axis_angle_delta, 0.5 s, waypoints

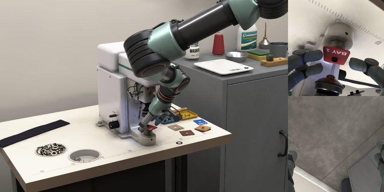R 544 -237 96, 0 0 -100, 0 100 0, 126, tips 0 -75 146, 12 74 147, -12 74 147. L 394 630 66, 32 47 -82, -92 37 -14, 38, tips 0 28 130, 12 -27 130, -12 -27 130. Camera -1071 194 646, 91 28 -30, 29 -96 -2

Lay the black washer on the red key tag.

right position: 0.0 0.0 0.0; rotation: 0.72 -0.69 -0.01 0.1
left position: -1.7 -5.1 1.0; rotation: -0.18 0.53 -0.83 5.4; gripper: 3.8; thumb: 0.0 0.0 0.0; index: 0.0 0.0 0.0; middle: 0.0 0.0 0.0
